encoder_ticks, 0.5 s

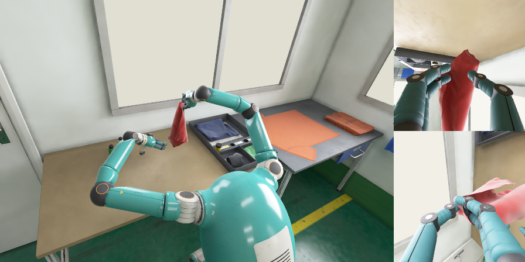R joints 157 45 -74 83 73 -92 -111, 616 3 1189, 81 2 -58, -58 0 -81, 0, tips 0 -4 146, 12 -2 144, -12 6 148. L joints 101 91 -51 105 -50 53 54, 563 163 977, 29 -77 -57, 94 34 1, 32, tips 0 25 146, 12 -24 147, -12 -24 147. Torso joints 302. Base. Camera -362 509 1727, 70 -45 -55, -49 -87 8
3840,2560,1201,2987,2876,1001,782,0,0,-4,146,12,-2,144,-12,6,148,3198,3087,1473,3246,1481,2652,2666,32,0,25,146,12,-24,147,-12,-24,147,302,0,0,2048

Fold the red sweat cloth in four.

3835,2561,1200,2993,2874,1003,787,0,0,22,130,12,-16,136,-12,-17,136,3234,2978,1481,3129,1536,2795,2536,28,0,23,146,12,-23,147,-12,-22,146,306,0,0,2048
